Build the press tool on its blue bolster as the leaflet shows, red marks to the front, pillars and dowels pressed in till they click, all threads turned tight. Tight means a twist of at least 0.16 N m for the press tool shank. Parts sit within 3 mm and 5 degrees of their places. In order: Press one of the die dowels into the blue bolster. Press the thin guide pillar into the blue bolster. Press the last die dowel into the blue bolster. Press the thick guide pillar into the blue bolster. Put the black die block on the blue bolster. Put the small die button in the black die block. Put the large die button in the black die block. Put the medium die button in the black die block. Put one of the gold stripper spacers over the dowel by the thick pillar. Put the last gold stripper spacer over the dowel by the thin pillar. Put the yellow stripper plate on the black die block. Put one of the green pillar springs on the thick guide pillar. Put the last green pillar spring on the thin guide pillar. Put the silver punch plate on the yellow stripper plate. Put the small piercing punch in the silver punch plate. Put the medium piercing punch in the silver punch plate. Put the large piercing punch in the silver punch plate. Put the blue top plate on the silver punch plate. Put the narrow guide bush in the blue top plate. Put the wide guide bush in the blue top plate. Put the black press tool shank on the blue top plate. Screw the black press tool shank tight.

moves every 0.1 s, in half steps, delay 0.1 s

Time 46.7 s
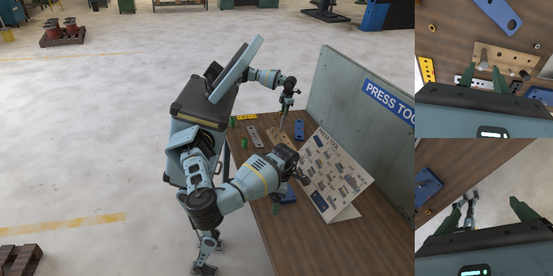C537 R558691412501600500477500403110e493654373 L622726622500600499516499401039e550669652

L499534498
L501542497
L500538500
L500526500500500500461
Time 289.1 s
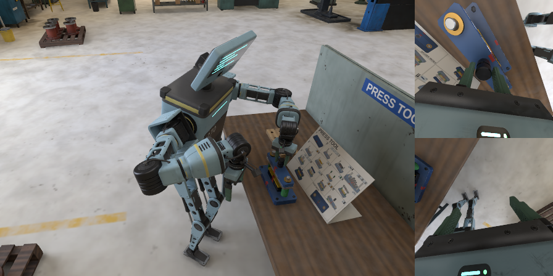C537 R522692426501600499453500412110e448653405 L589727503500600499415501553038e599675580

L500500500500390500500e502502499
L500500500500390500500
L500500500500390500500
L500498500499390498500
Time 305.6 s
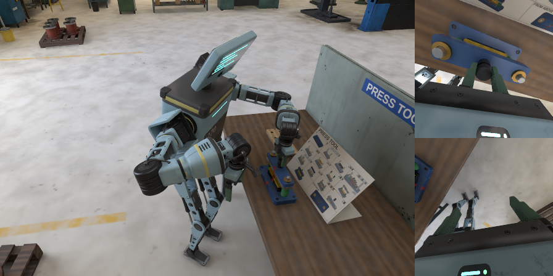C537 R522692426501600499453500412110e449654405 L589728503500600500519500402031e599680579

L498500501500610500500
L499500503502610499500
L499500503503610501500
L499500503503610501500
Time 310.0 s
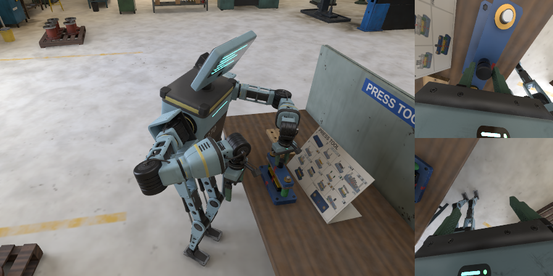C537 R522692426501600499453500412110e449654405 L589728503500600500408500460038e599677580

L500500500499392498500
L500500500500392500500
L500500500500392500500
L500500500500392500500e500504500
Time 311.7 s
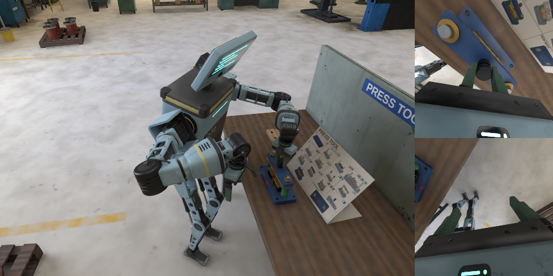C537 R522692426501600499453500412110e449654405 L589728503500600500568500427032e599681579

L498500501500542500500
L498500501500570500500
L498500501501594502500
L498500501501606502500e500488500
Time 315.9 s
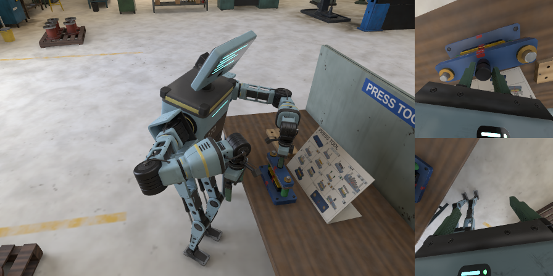C537 R522692426501600499453500412110e449654405 L589729503500600499524501597038e599675580

L500500500500392500500
L500500500500392500500e499500498
L500502500500392500500
L500500500500392500500
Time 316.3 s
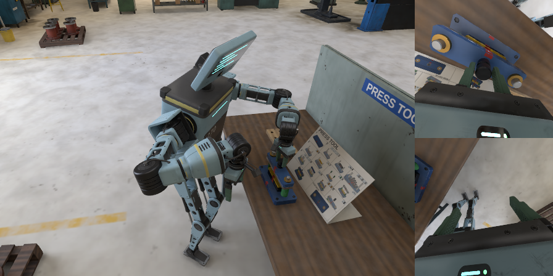C537 R522692426501600499453500412110e449654405 L589728503500600499448501585038e599676580

L498500501500392500500
L500500500500392500500e501502497
L500500500500392500500
L500500500499392498500
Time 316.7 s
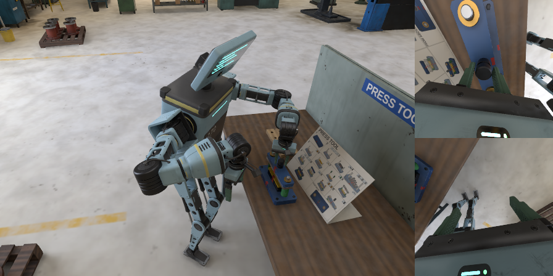C537 R522692426501600499453500412110e449654405 L589729503500600500402500522038e599677580

L500500500499392498500
L500500500500392500500e499504498
L500500500500392500500
L499500498500394500500
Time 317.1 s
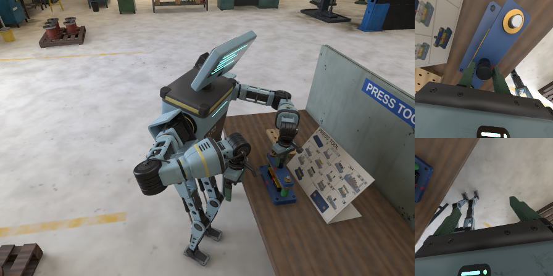C537 R522692426501600499453500412110e449654405 L589729503501600500416501446038e599678580

L500500500500392500500
L500500500499392498500e500504500
L500500500499392498500
L500500500498392501500
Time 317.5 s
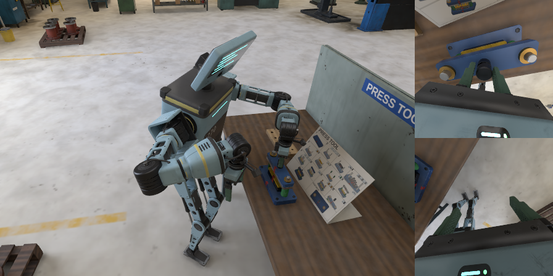C537 R522692426501600499453500412110e449654405 L589728503500600501480501402038e599680579

L500500500498392501500
L501500502500406500500e498504501
L500500500500428500500
L500498500499456498500
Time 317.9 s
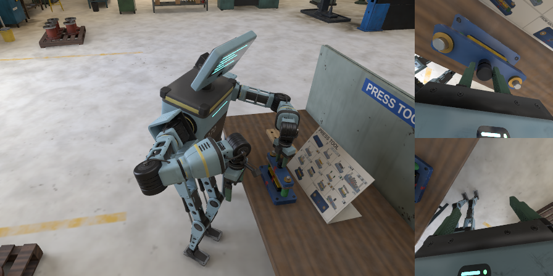C537 R522692426501600499453500412110e449654405 L589729503499600500553501415038e598682579

L500502500500482500500
L500500500500496500500
L500500500500500500489
hold
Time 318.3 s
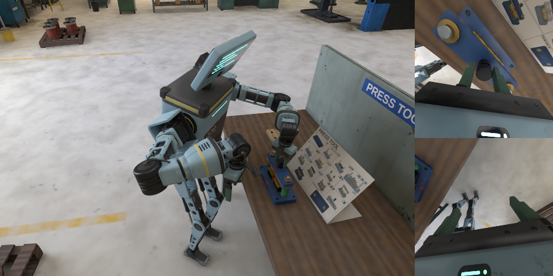C537 R522692426501600499453500412110e449654405 L589728503500600500569500427038e598682580

hold
L498500501
hold
L498500501500514500493
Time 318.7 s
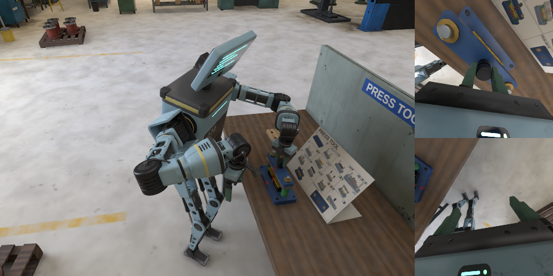C537 R522692426501600499453500412110e449654405 L589728503500600500569500427032e598682579

L498500501500534500504
L498500501500560500500
L498500501500586500500
L498500501503600501500e503488501
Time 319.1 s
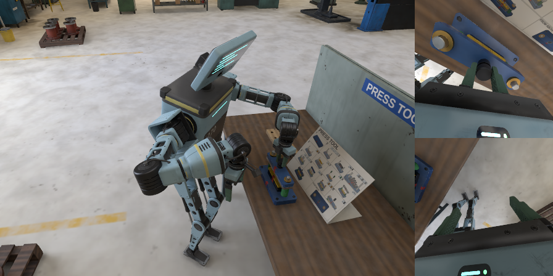C537 R522692426501600499453500412110e449654405 L590728503500600500543500410032e598682580

L498500501503604501500
L498500501503604501500
L498500501503604501500
L499500503502604499500e501488502
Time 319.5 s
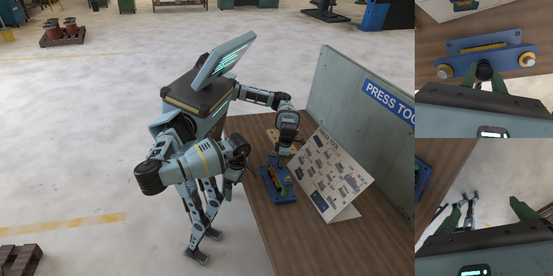C537 R522692426501600499453500412110e449654405 L590729503500600500469500405032e599680580

L499500503502604499500
L499500503502602499500
L499500503502602499500
L499500503502604499500
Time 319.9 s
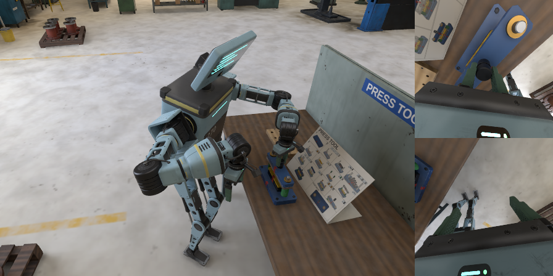C537 R522692426501600499453500412110e448654405 L589729503500600499412500452032e599679580

L499500503502604499500e502488499
L499500503502602499500
L499500503502602499500
L499500503502604499500
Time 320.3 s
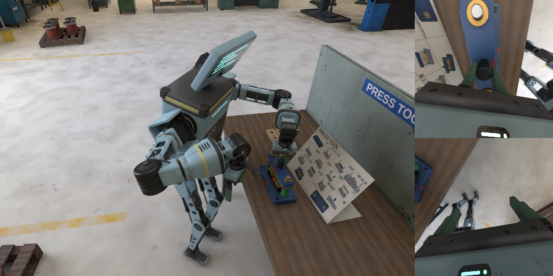C537 R522692426501600499453500412110e449654405 L589729503500600499403500526032e599677580

L499500503502604499500
L499500503502602499500e502488499
L499500503501602497500
L499500503501602497500
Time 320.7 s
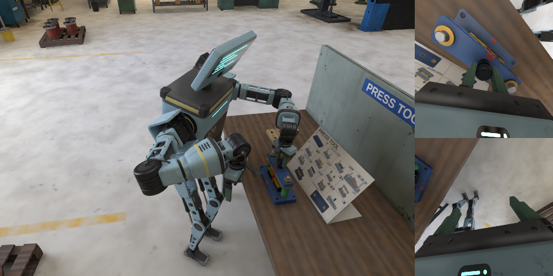C537 R522692426501600499453500412110e449654405 L589729503499600499448501585032e599676580

L501500502502604499500
L501500502502590499500
L501500502500570500500
L501500502500554500500e500492500
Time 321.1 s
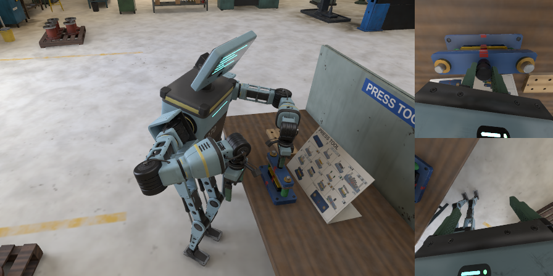C537 R522692426501600499453500412110e449654405 L589729503499600499514501599032e599676580

L501500502502544499500
L501500502500540500500
L501500502500540500500
L501500502500542500500
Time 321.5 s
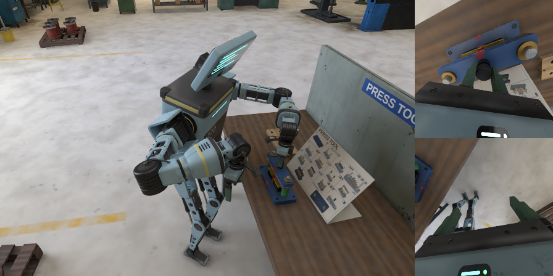C537 R521692426501600499453500412110e449654405 L589729503499600499545501589032e599675580

L501500502500542500500
L501500502500534500500
L501500502500524500500
L499500503500518500500
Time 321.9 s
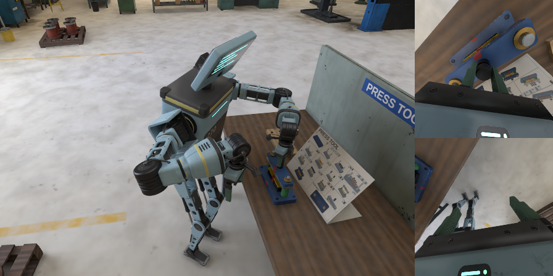C537 R522692426501600499453500412110e449654405 L589729503499600499566501575032e599675580

L499500503500514500500
L499500503500514500500
L501500502500514500500
L500500500500512500500
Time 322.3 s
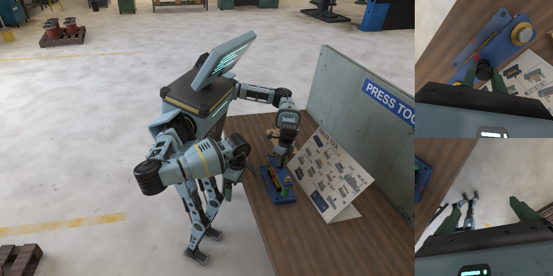C537 R522692426501600499453500412110e449654405 L589729503499600500574501568031e599675580

hold
hold
L501500502500502500529
hold
